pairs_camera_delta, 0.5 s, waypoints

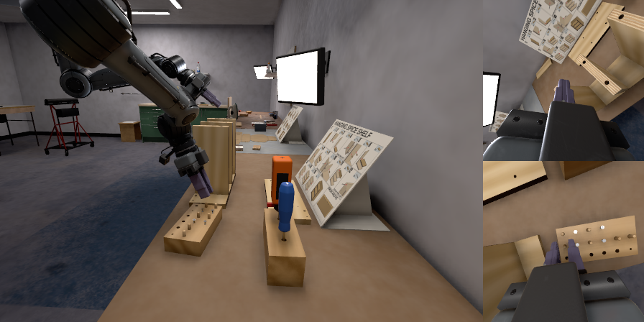R -103 88 682, 39 90 18, -20 27 -94, 20. L -92 -220 905, 77 63 13, -61 78 -13, 0. Base. Camera 1227, 2 -96 -28

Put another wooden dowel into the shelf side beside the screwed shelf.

R: position x=+0 y=+30 z=+9 rotation rx=+0.0 ry=+0.5 rz=+0.2 | L: position x=+0 y=+0 z=+0 rotation rx=-0.1 ry=+0.0 rz=+0.0 grip=+1 | base forward=+0 left=+0 turn_left=+0.0
